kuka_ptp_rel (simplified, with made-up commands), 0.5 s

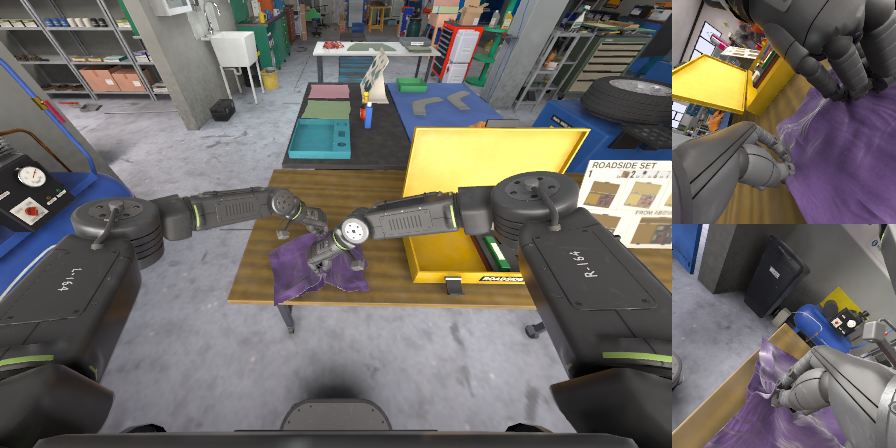R joints 88 20 -118 92 110 -28 -35, 458 43 870, 1 0 -100, -2 100 0, 0, tips 12 34 106, 18 43 106, 3 42 106, -11 38 103, -23 40 92. L joints 81 27 -107 72 110 -33 -54, 597 59 868, 21 4 -98, -14 99 1, 0, tips 15 -41 103, 17 -53 105, 2 -37 105, -10 -39 102, -23 -41 92. Torso joints 753. Base. Head 0 48. Camera 134 0 1422, 67 0 -74, 0 -100 0

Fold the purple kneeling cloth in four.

R: PTP_REL {A1 10.84, A2 -9.16, A3 3.14, A4 -3.95, A5 3.15, A6 -3.61, A7 11.59}
L: PTP_REL {A1 7.39, A2 7.00, A3 5.61, A4 0.04, A5 7.01, A6 -13.32, A7 -9.05}
L: GRIP(0.5)
SET_torso({t1 -1.3})
